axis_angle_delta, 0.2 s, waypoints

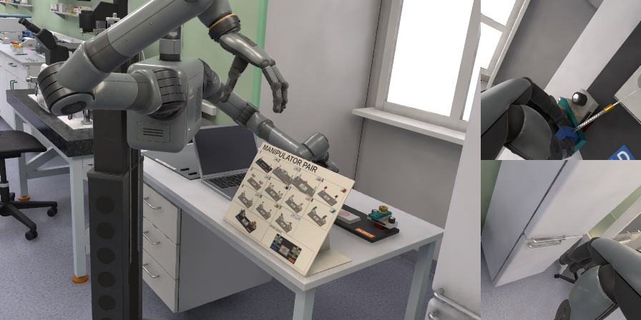R 339 -448 531, 0 0 -100, 98 -19 0, 96, tips 17 -13 122, 29 106 123, 6 107 125, -18 107 121. L 558 293 94, -22 27 -94, -72 -69 -3, 11, tips 17 -32 123, 25 -59 125, 6 -60 124, -13 -42 57. Base. Camera 419 -1409 715, -9 95 -31, 99 12 7

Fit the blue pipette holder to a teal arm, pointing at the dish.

right position: 0.0 0.0 0.0; thumb: 0.0 0.0 0.0; index: 0.0 0.0 0.0; middle: 0.0 0.0 0.0; ring: 0.0 0.0 0.0
left position: 0.0 0.0 0.0; gripper: 0.0; thumb: 0.1 -0.5 -0.1; index: 0.0 0.3 -0.1; middle: 0.0 0.2 -0.1; ring: 0.0 -0.1 0.0
base: 0.0 0.0 0.0
